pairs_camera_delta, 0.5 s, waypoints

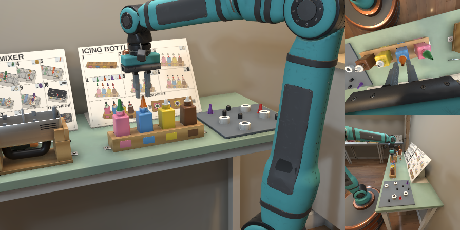R -91 -66 1336, 4 95 30, -94 14 -32, 20. Camera 506, -4 -95 -31

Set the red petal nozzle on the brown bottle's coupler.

position x=+151 y=-35 z=+78 rotation rx=+0.0 ry=+0.0 rz=+0.1
